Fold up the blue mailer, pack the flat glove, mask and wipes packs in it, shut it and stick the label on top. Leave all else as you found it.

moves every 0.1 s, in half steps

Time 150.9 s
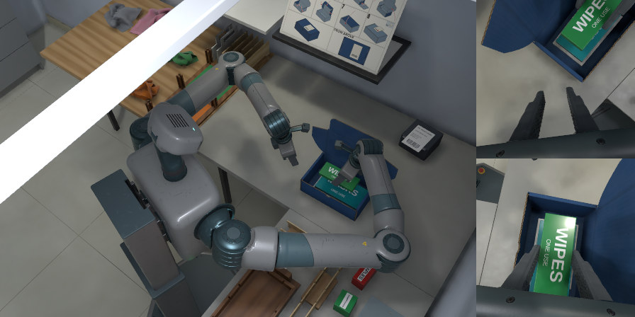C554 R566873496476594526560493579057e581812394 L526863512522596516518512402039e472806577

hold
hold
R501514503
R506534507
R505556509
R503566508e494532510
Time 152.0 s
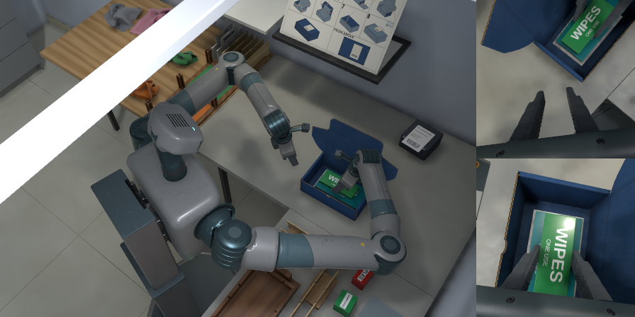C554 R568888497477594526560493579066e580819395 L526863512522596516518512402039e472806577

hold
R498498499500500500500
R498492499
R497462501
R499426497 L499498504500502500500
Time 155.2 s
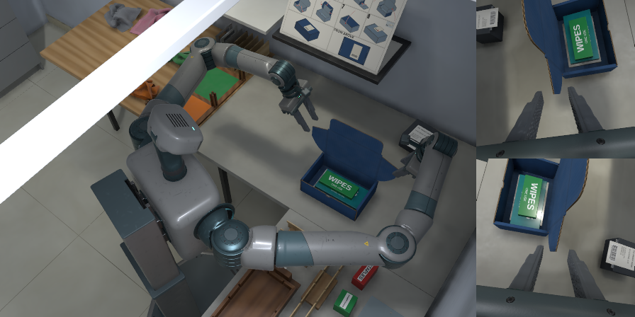C554 R613849485479591535560484578042e582799390 L544849538539592489440516422045e447800591

R473568515488502508500 L517570483491504507500
R477556510488500508490 L514556486488502508488e522530487
R481532503491500505500 L505532487
R485512494 L496512488
L493502491
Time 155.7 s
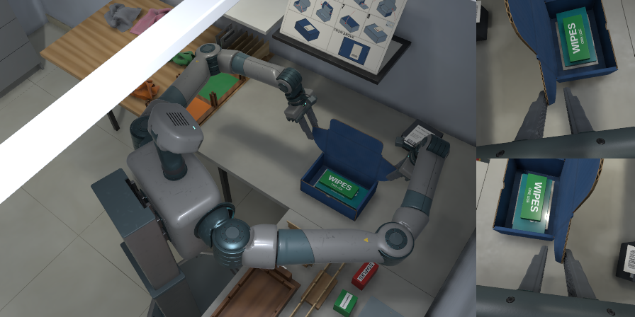C554 R609858487475592529561491579030e582804394 L546858535534592483438509422030e451806590

L494498493500500500500
hold
R497500501500500500470 L498500499500500500470
L499498502
hold
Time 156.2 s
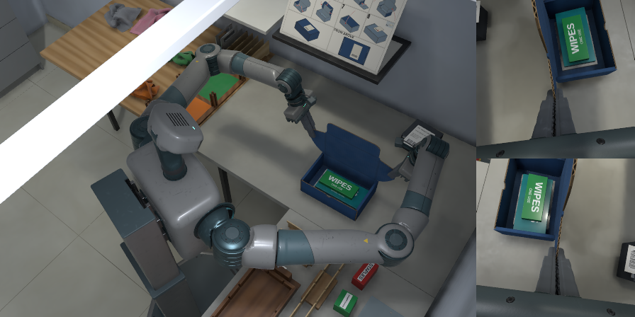C554 R609859487475592529561491579002e582804394 L546858535534592484438509422002e451806590

hold
R496496499500502500500 L496498499500498500500
R493496495502514501500 L494498493498486499500
R489498489501530503500 L490498487496470499500
R486498486503540503500 L488498482497460497500
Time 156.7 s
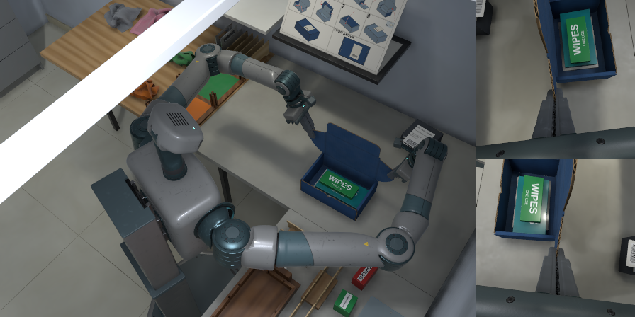C554 R608859486478592532569492572002e582804391 L545858534536592486447508415002e450806590

R482498484503544503500 L488498480497456497500
R482498486503544503500 L490500481497456497500
R481500488500546504500e496496455 L493500480496454499500
R480498490500544504500 L493500480496454499500e523504490
R480498492500544504500 L493500480496454499500e529502486
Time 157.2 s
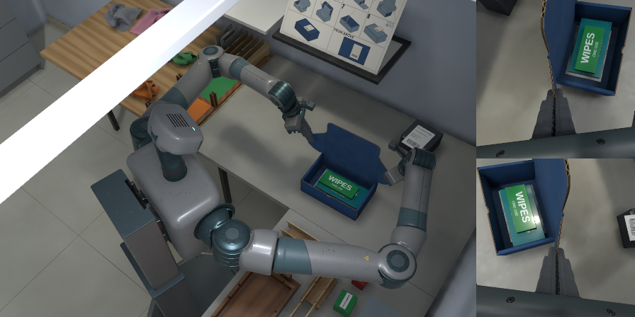C554 R605859483487591539589493545002e581804379 L544859530541591498479507403002e453808588

R480496492500544504500 L495498479496454499500e535502482
R479498494501546503500 L497500480496454499500e539506479
R478498496501546503500 L500500478496454499500e541508477
R477498498501544503500 L500500478497456497500e542504476
R477498498501544503500 L500500478497456497500
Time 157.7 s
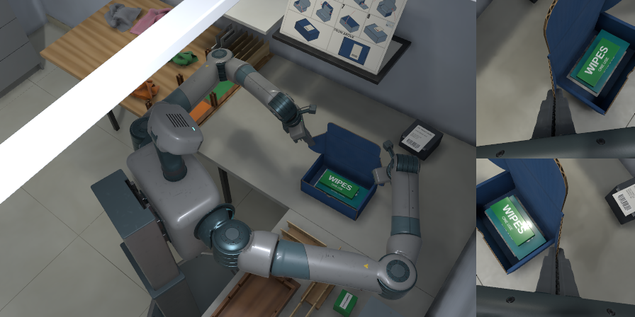C554 R601859482499591542599495513002e579804372 L544859525541590510513505401002e461808584

R477498499501544503500 L502498479499456497500
R477498499501544503500 L504498478496454499500
R476498501501544503500 L506500479496454499500
R477498504501544503500 L506500479497456497500
R476498506503544503500 L505500481499456497500e549488463
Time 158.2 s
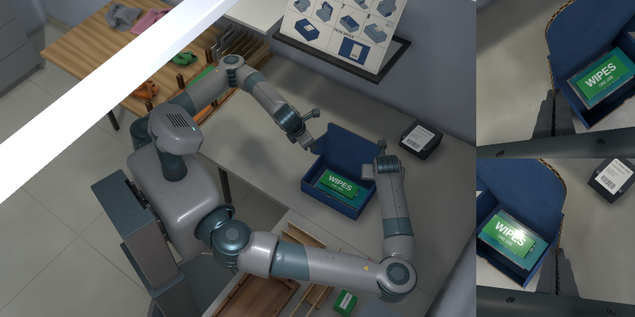C554 R597859482512590542598497479002e579803370 L545859521537590522546503411002e472809576

R476498506503544503500 L507498481499456497500e549470463
R478498506503544503500 L509498482499456497500e546458464
R477496508501544503500 L511498483497456497500e545454462
R479496511501544503500 L512498485497456497500e543452461
R478498513501544503500 L513498488497454497500e544452459
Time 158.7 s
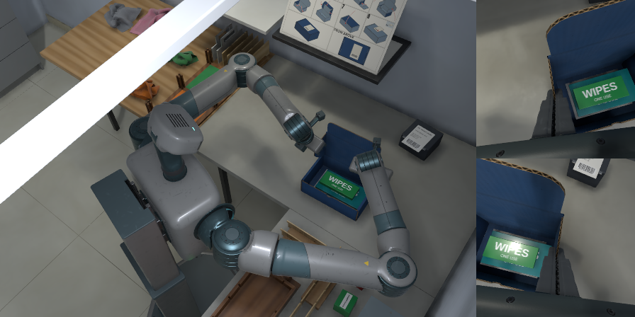C554 R593859484524590537585499447002e580803374 L548859517529590533574501432002e482801568

R479498511504540501500 L511500487500458496500e540454458
R481506499514526492500 L502506484511472487500e538458457
R480516486526510482500 L489514479523490479500e538456453
R480524475534498475500 L480522475534502475500e541448445
R481526473534494473500 L477526476536506475500e547446430
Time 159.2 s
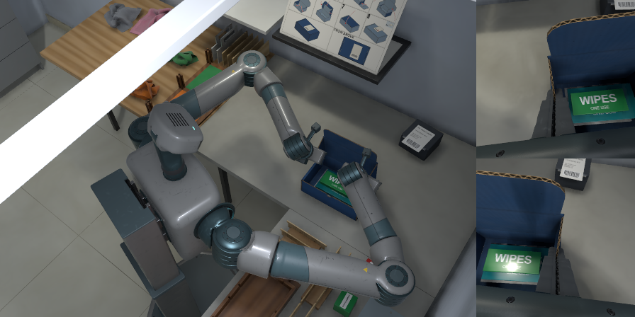C554 R589862482538580547577501436002e578808369 L547862513534580549583499444002e490790558

R485524477529490475500 L481524482534510479500e542464437
R490520483522486476500 L482522491530514484500e533486449
R494518489514484480500 L483518495526516489500
R495512491509484482500 L484514498520514493500
R496508494 L490508498512510496500
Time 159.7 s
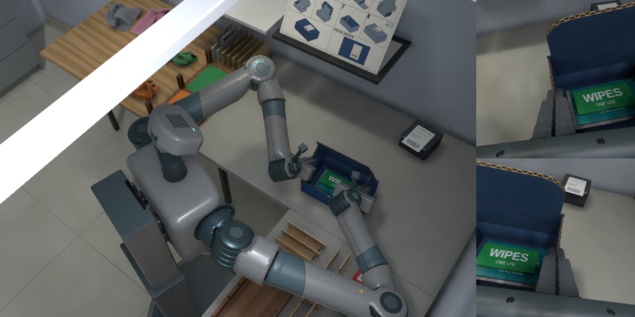C554 R588866478544565562583498444002e572816354 L544866511547565559577503436002e497786547

hold
R496500499
hold
hold
L498500499500500500518
hold
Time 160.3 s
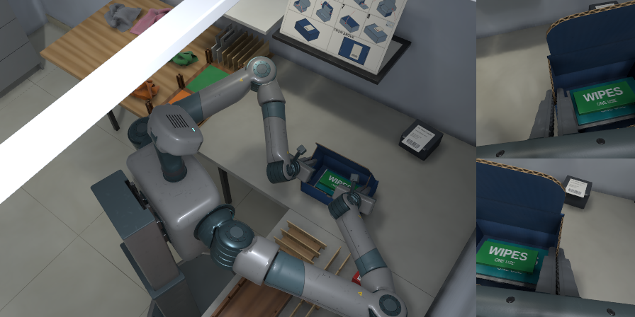C554 R588867478544564563583497445002e571817353 L544867511548565559576503435020e498787546

L497498501
hold
L486482486501502498510e506472485
L466456461e515422450
L449436456496504505511e503388454
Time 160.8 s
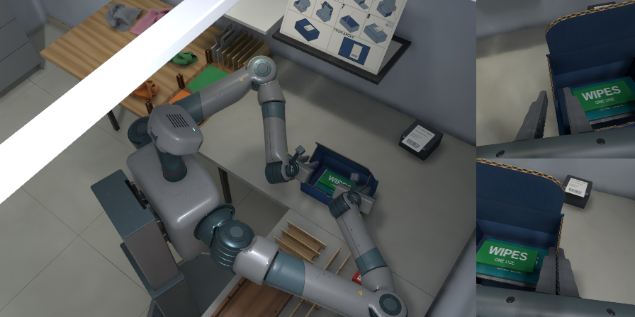C554 R588867478544564563583497445002e571816353 L542864509549564559575503434030e499782543

L438432478487510516500e468392509
L439438506481516527509
R497500503500500500500 L447442526480522533500
L465446534484528535504
L487450533489532532500
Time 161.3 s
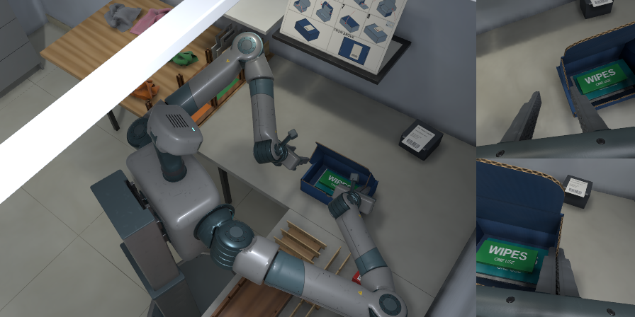C554 R587867478544564563583497445002e571817353 L531851509543578546565509425054e487763553

L506454533495536530503
L517456533500536528500
L523456535502538527503
L522456537502538527500
L524456537502540527503
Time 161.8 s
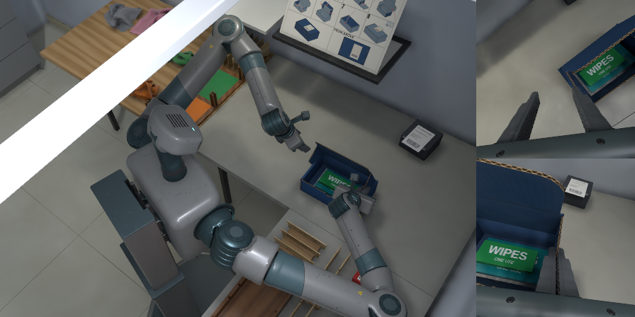C554 R587867478544564563584497445002e571817353 L534842516535587535539520410060e474756564

L522458537501540526500
L524460533501540526500
L527462525501540524500
L531468514501540524500
L536474501502542522500e513498488
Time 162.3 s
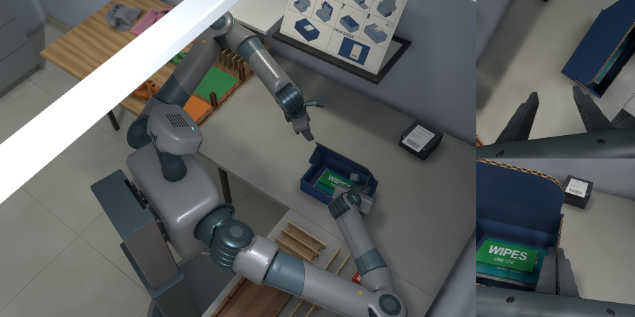C554 R587867478544564563584497445002e571817352 L540834522527593526507525403063e468754568

L540480492501542520500
L540482486501542520500
L541482484499542519500
L541482484499542519500
L540482486500544517500
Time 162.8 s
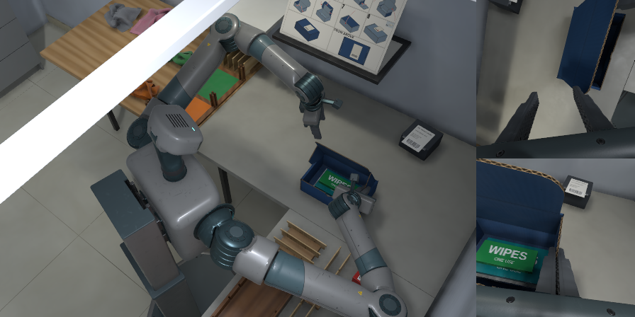C554 R587867478544564563584497445002e571817352 L550830520518597519472523407063e474755564

L541484484500544517500
L543488478500540517500
L548494470500534515500
L557504454500526511500e562516436
L564516435500516506500
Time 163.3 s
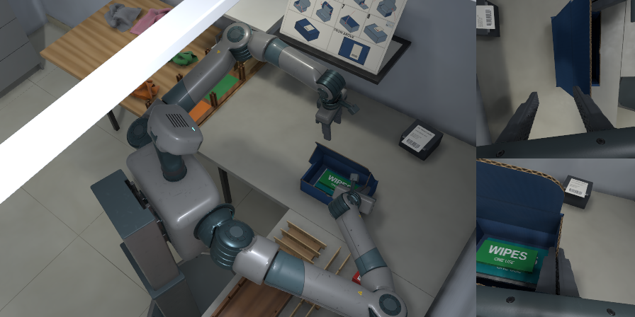C554 R587867478544564563584497445002e571817352 L560828514511598514445517419063e484759555

L555526427
L526530433
L497532447
L479534460
R497498501 L475540466501502498503
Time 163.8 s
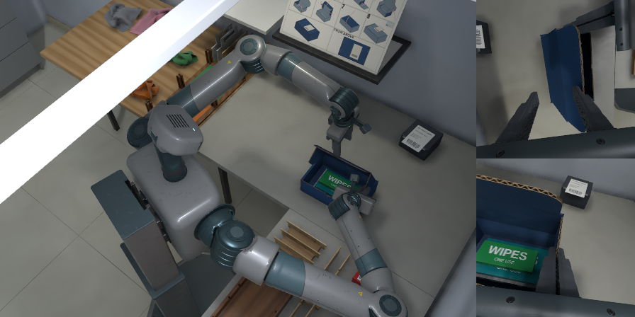C554 R587867478544564563583497445002e571817352 L566834501510599514442517420062e493762545

L479546470
L483552478e510522497
L486554486e509524499
L490552494
L494546500
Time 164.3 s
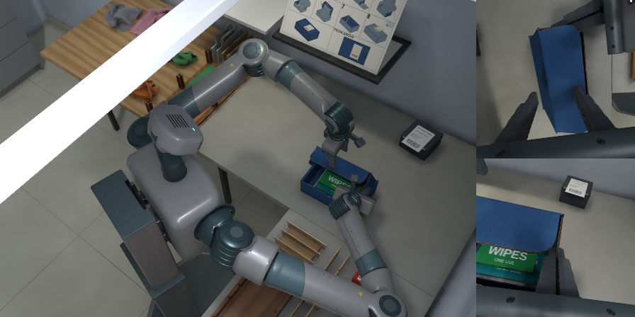C554 R588867478544564563584497445002e571817352 L563844496510598514441518421065e494766544

L497538503
L499526504
L497518503
hold
hold
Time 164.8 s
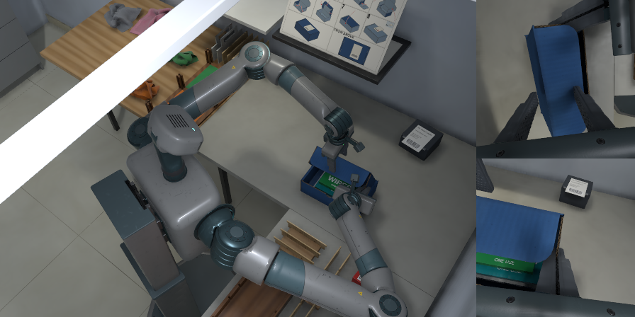C554 R588867478544564563584497445002e571817352 L563850496510598514441517421065e495769545

L497502503
hold
hold
R498496499498500499511
hold
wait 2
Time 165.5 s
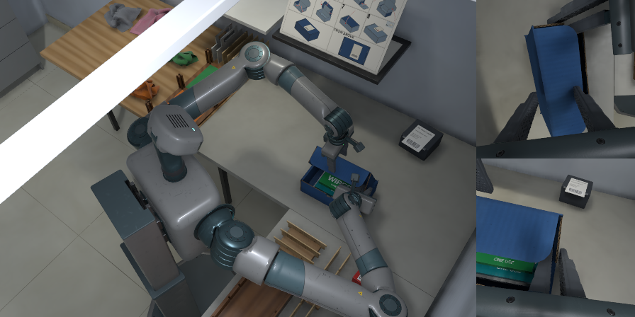C554 R588867478544564563584497445013e571816352 L563850497510599514441517421065e495769545

R487504489500502500500
R473510464
R477512450497498507505
R501504453490494520500
R528494466485490533508
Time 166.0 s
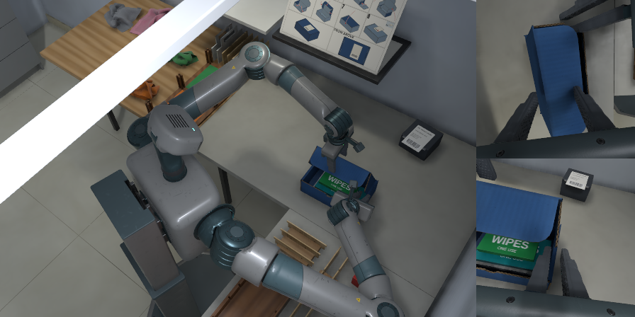C554 R585868471540567562584499446018e569815346 L563850496510599514441517421065e495770545

R544488476482488540500
R549486491483488543504
R553490512481490542500
R556496537479490541500
R561506565478490541500e551488627
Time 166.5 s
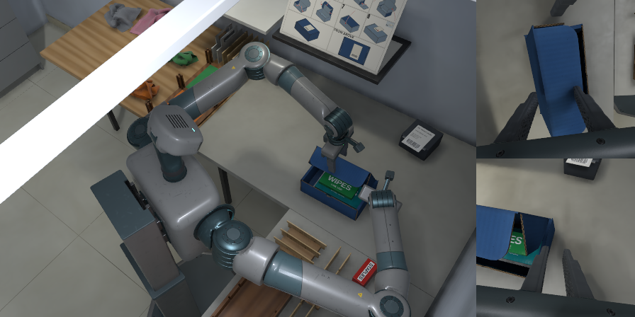C554 R597867470513583554586518452026e572806351 L563850496510599514441517421066e495770545

R559512579478492541505e550494651
R555516588480492539500
R549520588485492537504 L497502501
R538528588492492538500 L498508495501498498500
R528536586499492536504 L499514491
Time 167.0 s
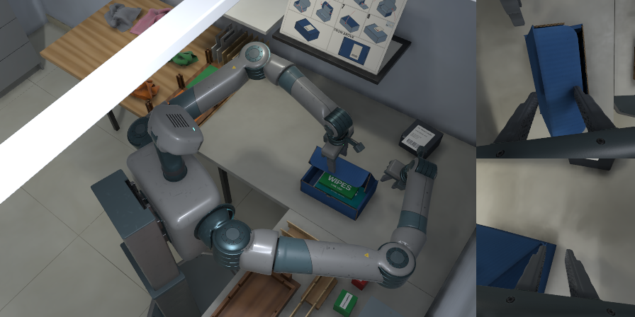C554 R609871488482589543580538454035e581807384 L563850496510599514441517421065e495770545

R514542585505492536500 L499518487
R496544582509494536500 L501520486
R466548581511494532500 L500522485
R438550576513496527500 L500524485
R415552574517496522500e478560551 L500524485
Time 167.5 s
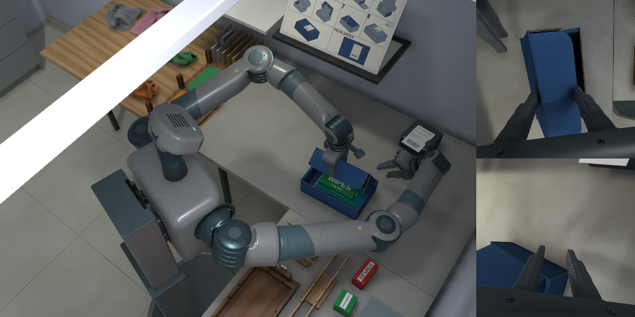C554 R607881507457578546570561462039e578819413 L564855493510598514442517421066e497772543

R407548562516498519500 L500524485
R418532534512498513500 L499526487
R435514507 L498528493
R449498487 L495528496
R455494482 L494530498e505518498
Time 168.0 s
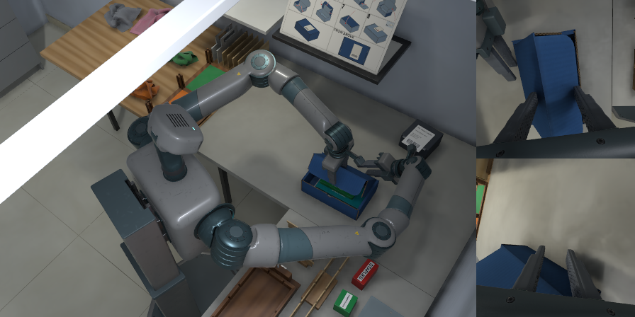C554 R591887514450570552564570468039e577827410 L564860490510598514442518421066e499775541

R468494488 L497536503e505520498
L500542506503500499500
L502540512503498497500
R496500500 L502534512506498496500
L502522512507498494500
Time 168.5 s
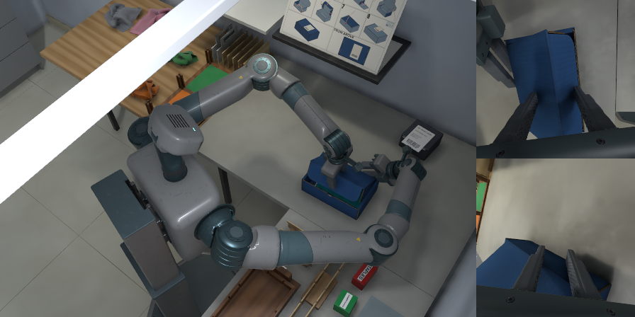C554 R588887512450570552564570468039e577827406 L564867491512598516442519421066e500778540

L501518509509500493497
L500518506512500492500
L495520502514500491500
L494524500514500491500
L493524497514500491500
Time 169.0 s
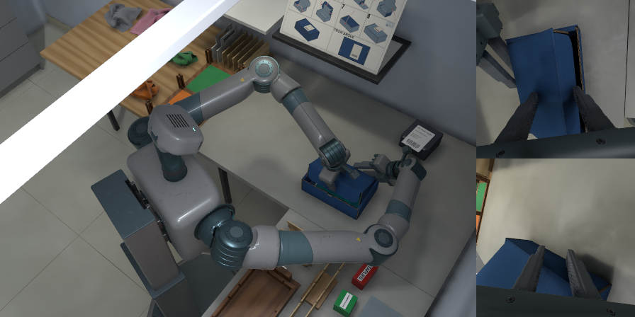C554 R588887512450569552564570468039e577827406 L564871491517596524444530423065e501779537

L493522497512500492500
L493520497509500493496
L493514497506500496509
hold
L496502500
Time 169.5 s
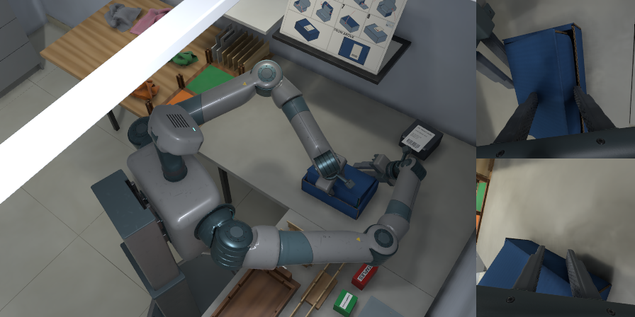C554 R588887512450569552564570468039e577827406 L563875490522593530445538425066e503779534

hold
hold
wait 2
L492502493494496504534
R503494499 L487504484488494508500
R533478498500498500500 L487504484
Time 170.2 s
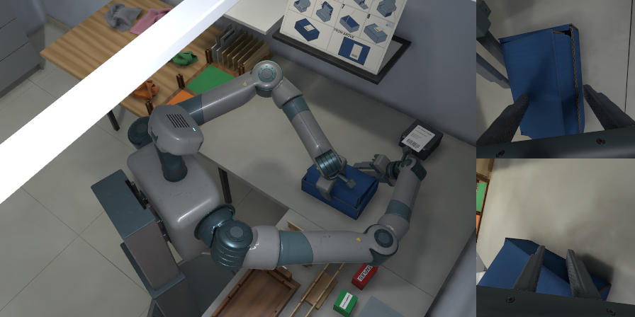C554 R588887512450569551564570468039e577827405 L562875488519594527446533423100e503780534

R565458493501496498500 L491500490491498505500
R583442481500496496500 L494502493490500505500
R580438467497498492500e506448533 L494506493486500508500e493514517
R562446458489502485500 L492512493483500510500e495522517
R544456455484506476500 L490518492482500514500
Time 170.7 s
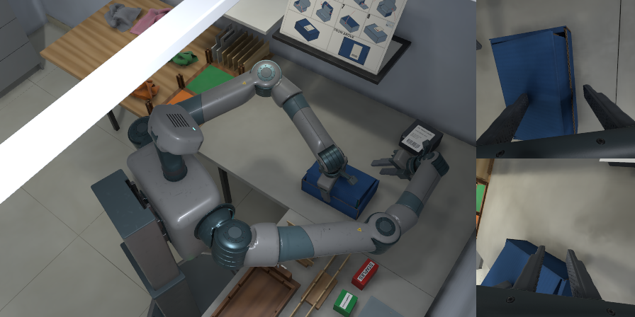C554 R604876506453574549568565467039e579819411 L561876487513597519444523420100e502782536

R527466453479508470500 L492522493480500513500
R518470453479508466500 L492524493483500510500
R514470454475508464500 L495524496486500508500
R511472455475508464500 L494524498491500505500
R511470455475508464500 L496518499
